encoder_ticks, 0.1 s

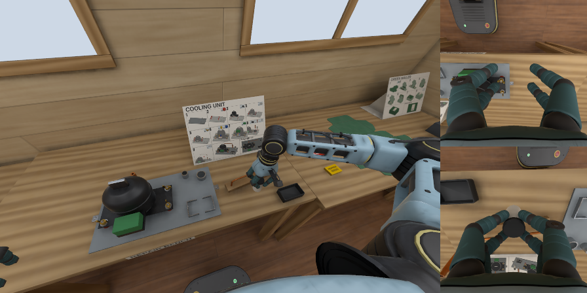R joints 77 72 -90 126 79 -82 -34, 377 -258 118, 0 0 -100, 2 100 0, 13, tips 19 -14 130, 19 15 130, -19 15 130, -19 -14 130. L joints 74 116 -65 135 103 -93 -69, 272 410 251, -1 0 -100, 1 100 0, 50, tips 18 33 131, 19 -33 131, -19 -33 131, -19 33 131. Torso joints 774. Base. Camera 129 -23 626, 67 -20 -72, -28 -96 0
2922,2863,1020,3478,2948,1117,1659,13,19,-14,130,19,15,130,-19,15,130,-19,-14,130,2889,3370,1312,3587,3219,991,1258,50,18,33,131,19,-33,131,-19,-33,131,-19,33,131,774,0,0,2048

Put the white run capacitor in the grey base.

2961,2703,1047,3379,2987,1056,1707,0,19,-4,126,19,-1,123,-19,-2,123,-19,2,123,2888,3368,1311,3585,3217,992,1258,50,18,33,131,19,-33,131,-19,-33,131,-19,33,131,775,0,0,2048
